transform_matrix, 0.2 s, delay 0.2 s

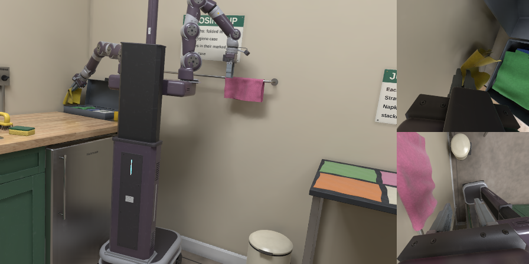R 173 -385 1273, 0 0 -100, -100 0 0, 53. L 384 814 1075, 12 72 -69, -11 -68 -72, 9. Base. Camera -1643 -740 1270, 95 26 -18, 28 -95 9
right matrix: 0.002 -1.000 -0.003 0.173 -1.000 -0.002 0.000 -0.385 0.000 0.003 -1.000 1.273; gripper: 0.053
left matrix: 0.987 -0.114 0.117 0.384 -0.163 -0.680 0.715 0.814 -0.002 -0.725 -0.689 1.075; gripper: 0.009
base: 0.000 0.000 0.000

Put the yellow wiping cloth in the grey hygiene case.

right matrix: 0.001 -1.000 -0.003 0.173 -1.000 -0.001 0.002 -0.385 -0.002 0.003 -1.000 1.273
left matrix: 0.987 -0.113 0.117 0.367 -0.163 -0.680 0.715 0.820 -0.002 -0.725 -0.689 1.069; gripper: 0.006
